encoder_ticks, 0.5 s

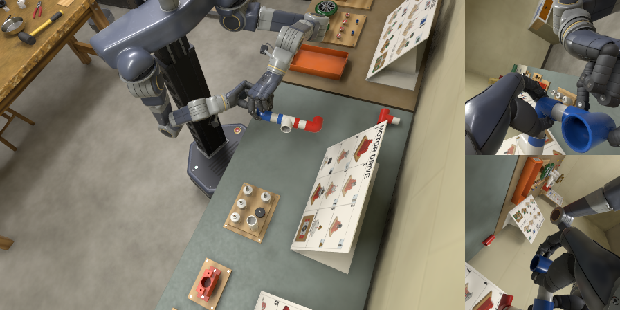R joints 46 -3 -67 133 51 -65 -127, 376 57 228, 87 48 -11, -49 87 -5, 27, tips 14 23 124, 23 64 125, 5 67 125, -10 43 56, -22 42 51. L joints 35 77 -60 105 97 -70 -41, 431 -10 268, 31 -27 -91, 20 96 -22, 25, tips 16 -23 124, 24 -64 125, 7 -64 125, -10 -43 56, -22 -42 51. Torso joints 557. Base. Camera 886 -389 1072, -45 22 -87, 68 72 -16
2576,2012,1282,3560,2624,1305,606,27,14,23,124,23,64,125,5,67,125,-10,43,56,-22,42,51,2446,2923,1360,3237,3156,1253,1585,25,16,-23,124,24,-64,125,7,-64,125,-10,-43,56,-22,-42,51,557,0,0,2048

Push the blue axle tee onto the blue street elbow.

2585,2024,1292,3559,2644,1298,606,13,17,55,113,21,47,119,5,52,119,-10,43,55,-22,42,51,2446,2925,1361,3239,3155,1252,1586,10,18,-56,113,21,-45,118,6,-50,119,-10,-43,56,-22,-42,51,557,0,0,2048
